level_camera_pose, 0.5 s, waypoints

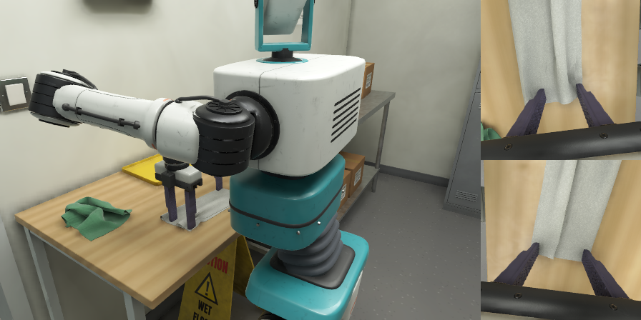R -37 521 1001, 0 100 0, -82 0 57, 82. L -167 521 819, 0 100 0, 82 0 -57, 59. Base. Camera 536, 0 38 92, 100 1 0
R491630500500600500418500557082 L458630455500600500582500443059 B500500500

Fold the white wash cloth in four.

R492631500501600499418501557082 L458631455500600500582500443059
